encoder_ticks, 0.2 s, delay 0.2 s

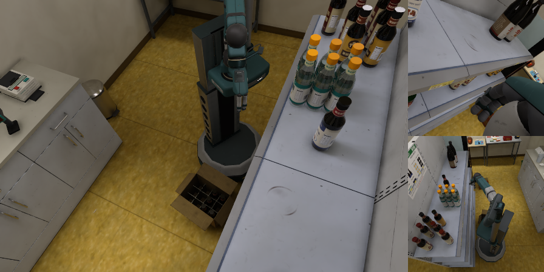R joints 34 -16 110 53 0, 401 -208 1335, -4 3 -100, 83 -55 -5, 54, tips 15 12 124, 21 81 125, 4 81 126. Torso joints 712. Base. Camera 900 -599 2104, -49 21 -85, 53 84 -10
2430,1863,3294,2648,2049,54,15,12,124,21,81,125,4,81,126,712,0,0,2048

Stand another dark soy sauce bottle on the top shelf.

2429,1863,3288,2653,2050,54,15,13,124,21,81,125,4,81,126,670,0,0,2048
